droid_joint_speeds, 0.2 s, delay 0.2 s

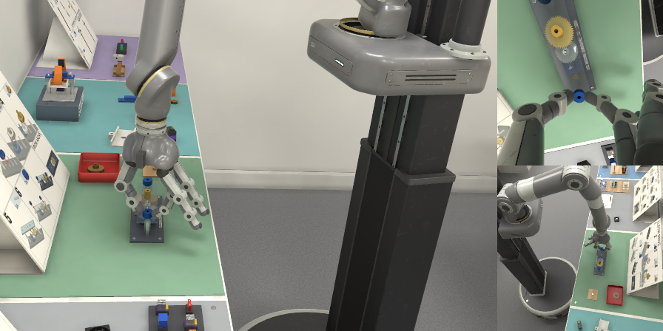R joints 14 59 14 114 -60 17 -104, 506 -3 834, 0 1 -100, -86 51 0, 16, tips 0 -22 176, 30 110 169, 0 17 178, -30 111 168. Torso joints 935. Camera 749 1143 1502, -33 -84 -43, -94 33 10

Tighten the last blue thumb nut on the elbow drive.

[-0.21, -0.02, -0.22, -0.02, 0.86, -0.13, 1.37, 0.99, 0.000, 0.000, 0.000, 0.000, -0.026, 0.017, 0.000, 0.000, 0.000, 0.000, -0.014, 0.008, 0.000]
